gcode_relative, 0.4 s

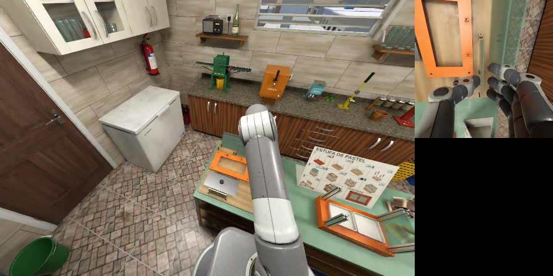R 751 127 201, 13 -1 -99, 99 -5 13, 14, tips 0 -19 176, 30 17 178, 0 18 178, -30 17 178. Base. Camera 17 185 934, 66 24 -72, 34 -94 0

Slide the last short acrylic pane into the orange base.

G91 G1 X2.8 Y8.5 Z-10.7 A0.2 B0.0 C1.0 S14.0
